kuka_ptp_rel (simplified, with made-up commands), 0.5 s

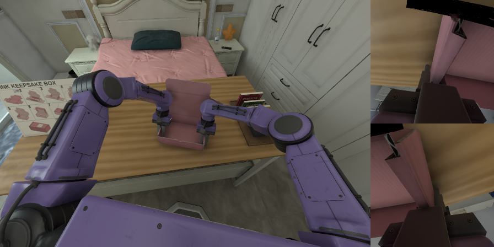R joints 92 1 51 59 -24 -87 70, 495 -23 23, -35 0 -94, -3 -100 1, 13. L joints 109 9 17 71 -2 -78 36, 501 223 33, -40 6 -91, -5 -100 -4, 15. Torso joints 804. Base. Head 10 53. Camera 121 13 681, 59 11 -80, 18 -98 0

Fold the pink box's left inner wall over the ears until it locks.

R: PTP_REL {A1 -0.49, A2 -0.55, A3 0.07, A4 -1.36, A5 0.42, A6 -0.77, A7 -0.15}
R: GRIP(0.4)
L: PTP_REL {A1 -2.45, A2 -0.14, A3 -0.35, A4 -1.34, A5 -0.52, A6 1.44, A7 -0.97}
L: GRIP(9.4)
